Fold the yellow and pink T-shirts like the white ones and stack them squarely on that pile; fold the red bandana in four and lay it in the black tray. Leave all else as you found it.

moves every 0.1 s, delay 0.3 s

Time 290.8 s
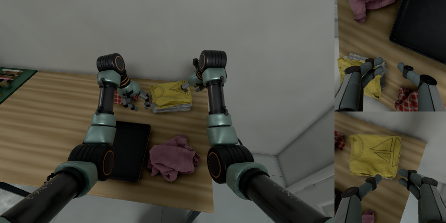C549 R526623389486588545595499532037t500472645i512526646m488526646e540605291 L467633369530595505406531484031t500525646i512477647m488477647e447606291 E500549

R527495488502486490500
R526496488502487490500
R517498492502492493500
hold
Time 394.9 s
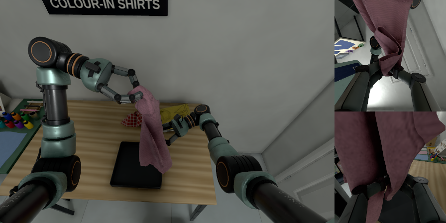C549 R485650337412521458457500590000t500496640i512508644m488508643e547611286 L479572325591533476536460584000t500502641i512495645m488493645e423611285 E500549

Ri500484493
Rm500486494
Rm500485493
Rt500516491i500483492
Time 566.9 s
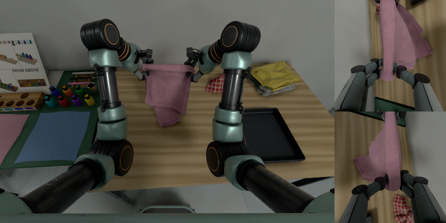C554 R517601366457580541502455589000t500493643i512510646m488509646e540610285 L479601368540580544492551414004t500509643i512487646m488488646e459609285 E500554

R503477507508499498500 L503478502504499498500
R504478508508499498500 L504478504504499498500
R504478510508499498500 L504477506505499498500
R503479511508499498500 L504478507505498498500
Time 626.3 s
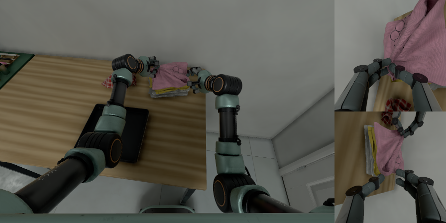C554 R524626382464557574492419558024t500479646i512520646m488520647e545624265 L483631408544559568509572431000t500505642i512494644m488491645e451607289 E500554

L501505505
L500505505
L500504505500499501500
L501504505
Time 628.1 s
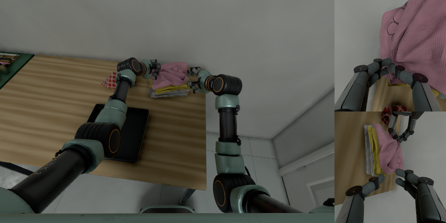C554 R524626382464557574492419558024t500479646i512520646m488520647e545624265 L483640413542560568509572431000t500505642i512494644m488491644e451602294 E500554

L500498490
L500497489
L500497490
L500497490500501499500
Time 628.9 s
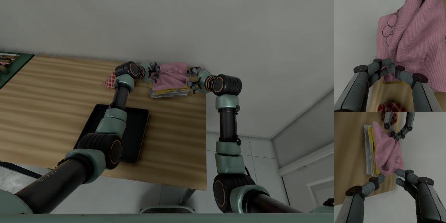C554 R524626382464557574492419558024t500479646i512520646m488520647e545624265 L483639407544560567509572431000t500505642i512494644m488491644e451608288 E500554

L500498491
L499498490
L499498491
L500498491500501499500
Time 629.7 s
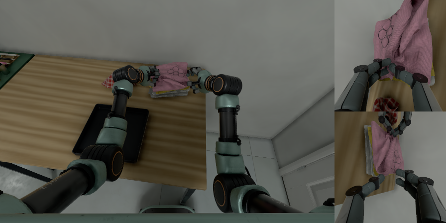C554 R524626382464557574492419558024t500479646i512520646m488520647e545624265 L483638400545559567509572431000t500505642i512494644m488491645e452613282 E500554

hold
hold
hold
hold
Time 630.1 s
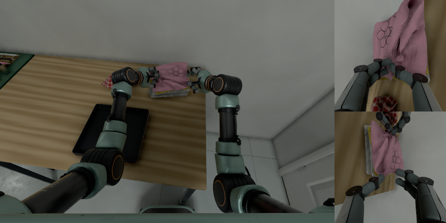C554 R524626382464557574492419558024t500479646i512520646m488520647e545624265 L483638398545559567509571431000t500505642i512494644m488491645e452615280 E500554

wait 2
R492505494501495502500t500503499i500499500m500499500
R485511490501490504500t500508497i500495498m500494498
R482514490502489505500t500505500i500495500m500495500
R483513492502490506500t500502500i500498500m500498500
R483514493502490506500t500509497i500493498m500493498
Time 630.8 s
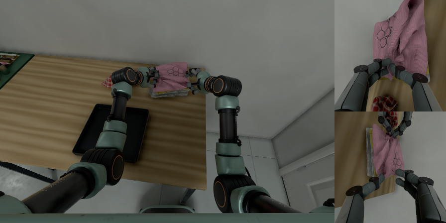C554 R522628381459556573491419557022t500480645i512519646m488519647e545624265 L483638398545559567509571431000t500505642i512494644m488491645e452615280 E500554

R485512495502492505500t500502501i500496501m500497501
R485511497502493505500t500503499i500497499m500497499
R485511498502494505500t500498502i500500501m500500501
R487512500501495504500t500501500i500499500m500498500
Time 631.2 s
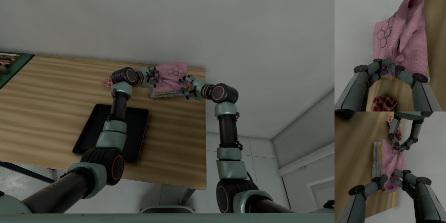C554 R514634378445550567489416554008t500488643i512513645m488513645e547626262 L483638398545559567509572431000t500505642i512494644m488491644e452615280 E500554

R487512502501496504500t500507497i500494498m500494498
R487511504500497503500t500501500i500499500m500499500
R488510505499498503500t500504499i500497499m500497499
R490508506t500497502i500502501m500502501
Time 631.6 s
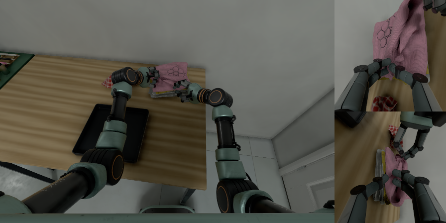C554 R508639378437545563491415551006t500488644i512512646m488511646e547626262 L483638398545559567509572431000t500505642i512494644m488491644e452615280 E500554

R492506506498500501500t500501500i500499500m500498500
R494502505t500496502i500502502m500502502
R495500505498500500500m500502501
R496499505498501500500i500501501
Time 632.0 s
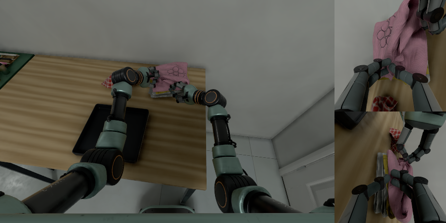C554 R503644380434543561492415552001t500491644i512509645m488509645e546624264 L483638398545559567509572431000t500505642i512494644m488491644e452615280 E500554

R496498506
R496499506
R497498506
R498497507
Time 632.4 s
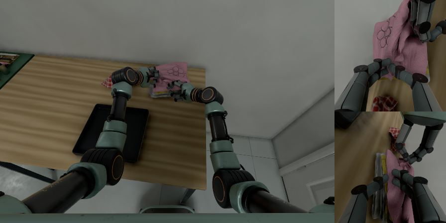C554 R502644383434545560493416554005t500488645i512511647m488510647e545623268 L483638398545559567509572431000t500505642i512494644m488491644e452615280 E500554

R499498507
R499497507501500499500
R500497506501501498500
R500497504
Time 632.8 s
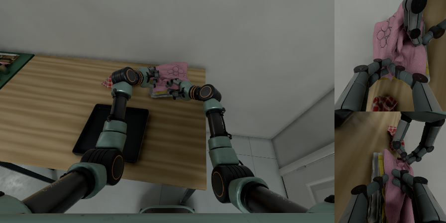C554 R500644386434545560493417555006t500488646i512511647m488511646e544621271 L483638398545559567509572431000t500505642i512494644m488491645e452615280 E500554

hold
hold
hold
hold
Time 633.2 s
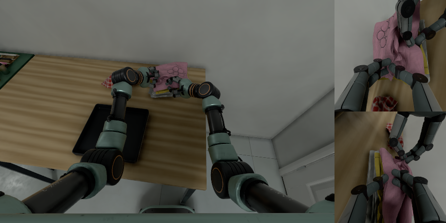C554 R500643389435546561492416554006t500488646i512511647m488511646e544620273 L483638398545559567509572431000t500505642i512494644m488491645e452615280 E500554

L500498496
L500496493500501499500
L500496492
L500497492500501499500
L500498492500501499500
L500499491499502499500
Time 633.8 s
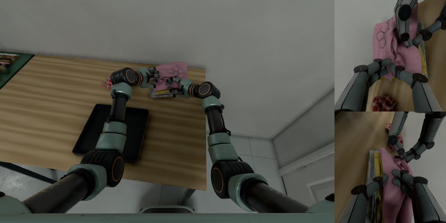C554 R500643389435546561492416554006t500488646i512511647m488511646e544620273 L483637396546559567509571431000t500505642i512494644m488491645e452615279 E500554

L499499492
L499499492
L499499492500501499500
L500501492500502499500
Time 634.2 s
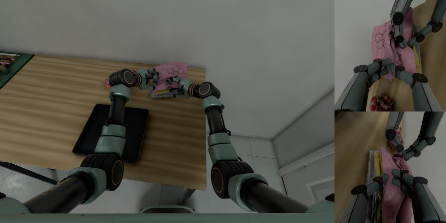C554 R500643389435546561492416554006t500488646i512511647m488511646e544620273 L483637393548559565509571430000t500505642i512494644m488491645e452617277 E500554

L499502492
L499502493499502499500
L500503493
L500503493
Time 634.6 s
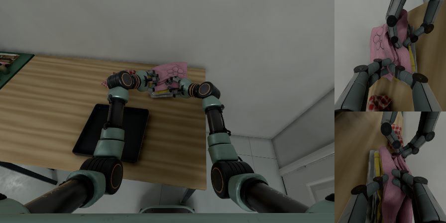C554 R500643389435546561492416554006t500488646i512511647m488511646e544620273 L483638390549559564508571430000t500505642i512494644m488491645e451618275 E500554

L500502494500501500500
hold
hold
hold
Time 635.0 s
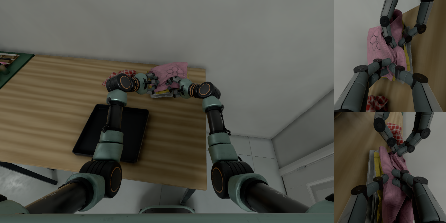C554 R500643389435546561492416554006t500488646i512511647m488511646e544620273 L483639388551559563508570429000t500505642i512494644m488491645e451620273 E500554

hold
L500501500
L500504500
L500505500
L500505500
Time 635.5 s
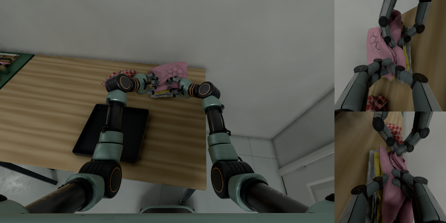C554 R500643389435546561492416554006t500488646i512511647m488511646e544620273 L483639388551559563507570429000t500505642i512494644m488491645e451620272 E500554

hold
hold
hold
hold
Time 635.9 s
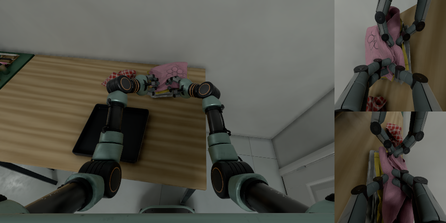C554 R500643389435546561492416554006t500488646i512511647m488511646e544620273 L483642388551559563507570429000t500505642i512494644m488491645e450620273 E500554

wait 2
Lt500487494i500510496m500513495
Lt500492496i500506498m500509497
Lt500493497i500505498m500508497
Lt500500499i500500499m500503499
Lt500507502i500494501m500497500
Lt500510503i500492502m500494501
Lt500510503i500492502
Lt500505501i500496501
Lt500505501i500495501m500495501
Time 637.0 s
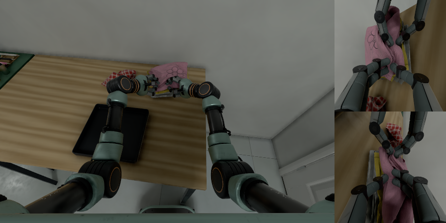C554 R500643389435546561492416554006t500488646i512511647m488511646e544620273 L483642388551559563507570429000t500508643i512492645m488491645e450620273 E500554

Lt500503500
hold
Li500499500
hold
hold
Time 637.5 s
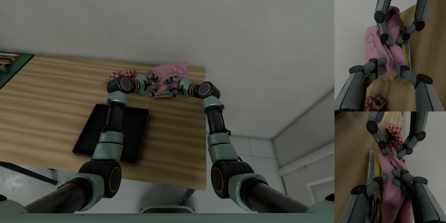C554 R500643389435546561492416554006t500488646i512511647m488511646e544620273 L483642388551559563507570429019t500519646i512483647m488483647e450620273 E500554

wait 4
R501498497500500499500 L497499497
R502497496499500499500 L494498496
R503496494499500499500 L493497495
R504495494499501498500 L493496495
R504494494498501498500 L493496495
R504494494498501498500 L493496495
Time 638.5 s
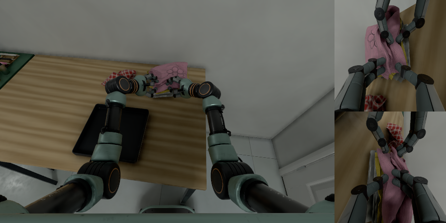C554 R501643388436547561491417555006t500488646i512511647m488511646e544620273 L481641387551559563507570429020t500519645i512482647m488482647e450620272 E500554

R505494494 L493496494
R506493493498501499500 L493495493
R506491494498502499500 L494494493
R507490493498502498500i500501500m500501500 L494492493
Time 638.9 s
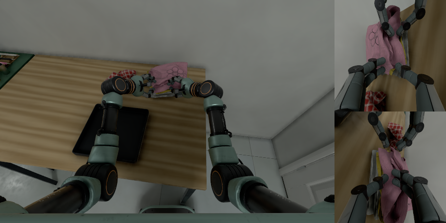C554 R502641386438549561490418556006t500488646i512511647m488511646e543621271 L479640386551559563507570429020t500519645i512482647m488482647e448621271 E500554

R507490493498502498500 L494492493
R509489493498502498500t500499500 L494491493
R509487493499502498500 L494490493
R510486493499503498500t500499500i500501500m500501500 L494489492
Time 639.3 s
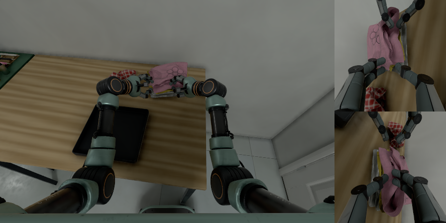C554 R505638383441553561490420559006t500488646i512511647m488511646e543622269 L475638383551559563507570429020t500519645i512482647m488482647e446622269 E500554

R511485493498503499500 L493488492
R511484492498503499500t500499500m500501500 L493488491
R512484492498503498500 L494487491
R512484492498503498500 L495487491
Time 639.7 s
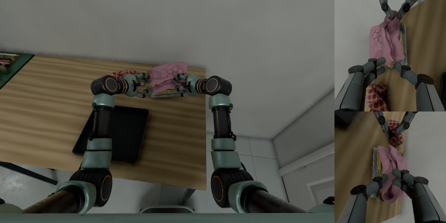C554 R509633381444556562490422561008t500487646i512512647m488512646e544622268 L473634380551559563507570429020t500519645i512482647m488482647e444623268 E500554

R508489495499502499500 L496491495
hold
hold
hold
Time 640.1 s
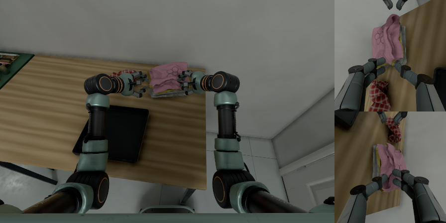C554 R514627378448558562491424564009t500486646i512513647m488513647e545623268 L471630377551559563507570429020t500519645i512482647m488482647e442624266 E500554

hold
hold
R500499501495505504500t500498500i500502500m500502500 L503499500500499500500m500501500
R500499503490510507500t500497500i500504500m500503500 L506499503t500499500i500501500
R500498503488512508500i500503500m500503500 L507499504500499499500
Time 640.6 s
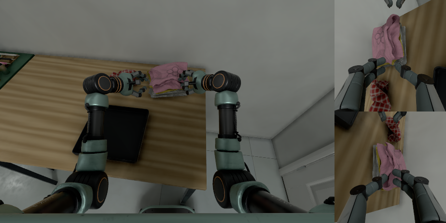C554 R515627378449559563491424564010t500486646i512513647m488513647e545623268 L470629377551559563507570429020t500519645i512482647m488482647e441624266 E500554

R500498503488512509500t500497500i500504500m500504500 L506499504500499499500m500501500
R500499503488512508500 L505499503499499500500t500499500i500501500
R500498503489512508500t500497500i500503500m500503500 L506499504499499500500
R500498503490512508500 L506499504t500496499i500503499m500503499
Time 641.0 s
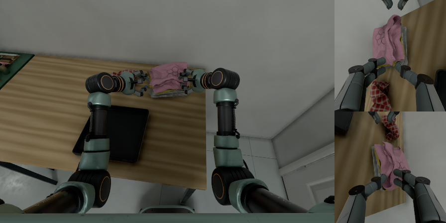C554 R515626379451562561505431573014t500484646i512515647m488515647e544622270 L472629379551559563508570429019t500518645i512483647m488483647e443624267 E500554

R500499503490512507500t500497500i500503500m500503500 L506499503500499500500t500499500i500501500m500501500
R500498503490512507500 L505499503t500497499i500503499m500503499
R500498502490512507500t500497500i500503500m500503500 L505499503500499500500t500501500i500500501m500500501
R500499502491512507500 L505499503499499500500t500497499i500502499m500502499
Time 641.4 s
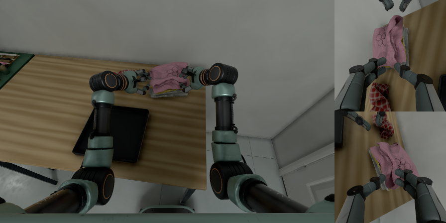C554 R515627381453566559525446580021t500481646i512518647m488518647e543620273 L474629380550559563510569428016t500517645i512484647m488484647e446623269 E500554

R500499503491512506500t500497500i500502500m500503500 L505499503t500501500i500499500m500499500
R500499503491512506500m500502500 L505499504t500498499i500503499m500503499
R500498503492512506500t500498500i500502500m500502500 L505499504500499500500t500500501i500500501m500500501
R500498502493512506500 L505499503t500498500i500502500m500502500
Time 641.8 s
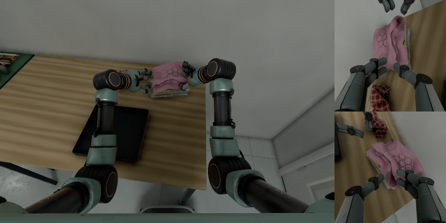C554 R515626382457570557544461581027t500478646i512521647m488521647e542618276 L476629382549560564511568428013t500515645i512485647m488485647e448622270 E500554

R500498502493511506500t500498500i500503500m500502500 L505499502499500500500t500500501i500500501m500500501
R500498502493511505500 L504499502
R500499502493511505500t500498500i500502500m500503500 L504499503
R499499502493511505500m500502500 L504499503499499500500
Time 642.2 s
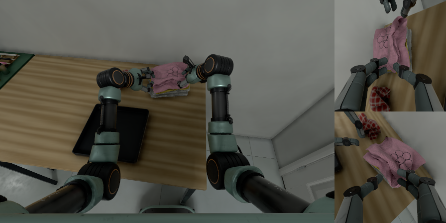C554 R515626384460573556559474576031t500475646i512523647m488523647e540616278 L478629384549560564511568427011t500514645i512486646m488486646e450621271 E500554

R499499502494510505500t500498500i500502500m500502500 L505499502i500501499m500501499
R500498502494510505500 L505499502t500499500
R500499502495510504500t500498500i500502500m500502500 L504499502500500501500i500501500m500501500
R500498502495510504500 L503499502499500501500
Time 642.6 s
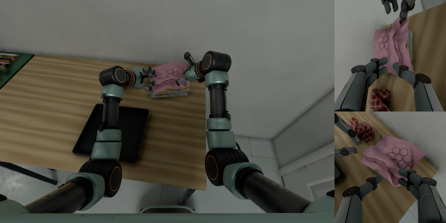C554 R515626385463576554574488567036t500473646i512526647m488526647e539614280 L480629386549561563511567427011t500514645i512486647m488486647e451619273 E500554

R500499501495509504500t500498500i500502500m500502500 L503499502
R500499502495508504500 L503499502499500500500
R500499502496508503500t500498500 L504499502499501500500
R500498502496508503500m500501500 L504500502
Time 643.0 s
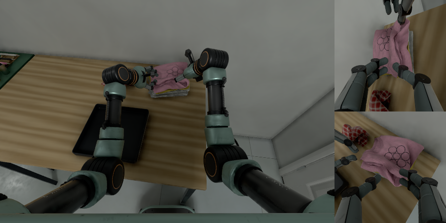C554 R514626386466578553583499556040t500471646i512528647m488528647e538612282 L482630387548562562511566426009t500514645i512487647m488487647e452618275 E500554

R500499501496508503500i500501500m500501500 L503500501499500500500i500501500m500501500
R500498501496507503500m500501500 L503499501t500499500
R499498501496506502500t500499500i500502500m500502500 L503499501499500501500
R499499501497506502500m500501500 L503499502
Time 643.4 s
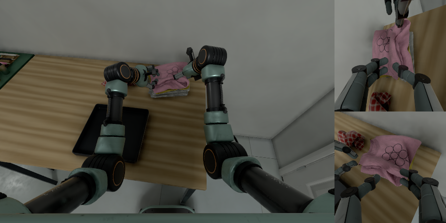C554 R514626387468580551588505546043t500469646i512529647m488529647e538610284 L483630388548563561511565425009t500514645i512487647m488488647e453617276 E500554

R500499501497506502500m500501500 L502499502498500501500
R500499501497506501500m500501500 L502499501
R500498502497505501500t500499500 L502499501499500500500i500501500m500501500
R499499501498504501500 L502500501499501500500
